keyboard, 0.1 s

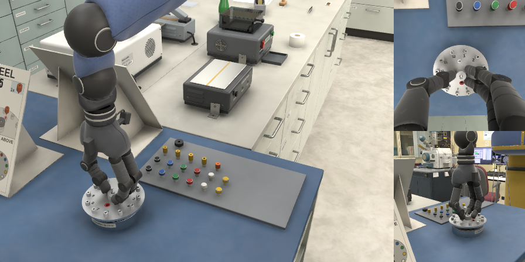R -185 590 674, 0 100 -1, 86 0 -50, 18, tips 0 -19 174, 15 20 177, -15 22 177. Base. Camera 659, 0 55 84, 100 0 0

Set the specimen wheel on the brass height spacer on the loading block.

> d1 r7 w2 q1 z8 thumb 0 -4 1 index 0 3 1 middle 0 2 1
